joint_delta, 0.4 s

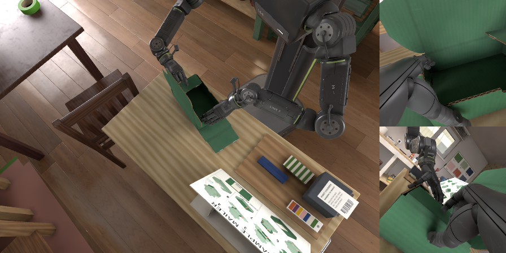R joints 40 40 -54 76 134 -64 -94, 487 -96 67, -3 62 -78, -4 78 62, 24, tips 13 16 105, 12 68 105, 5 37 63, -8 34 55, -18 32 50. L joints 24 47 -59 124 8 -57 90, 445 80 42, 12 -48 -87, -99 -13 -7, 81, tips 21 8 103, 18 -110 90, 5 -112 90, -12 -111 88, -26 -105 71. Torso joints 731. Base. Camera 703 516 1071, -11 -38 -92, -85 52 -11

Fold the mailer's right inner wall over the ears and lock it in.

R497486502470505479481480t500506499i501490499m500500497r500500498l501501498 L501500501497506502501500t500500500i500500500m494501501r505503502l500499499 B500500500
